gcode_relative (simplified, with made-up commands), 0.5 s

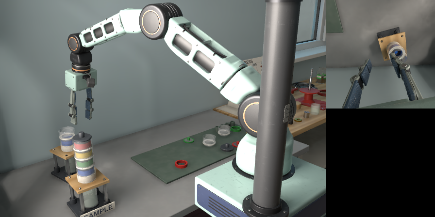R 700 191 1005, 18 4 -98, -24 97 0, 54. Base. Camera -412 620 1436, 76 -55 -34, -60 -80 -3

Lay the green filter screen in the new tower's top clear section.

G91 G1 X-19.1 Y-117.4 Z-9.2 A-0.1 B0.5 C0.0 S40.3
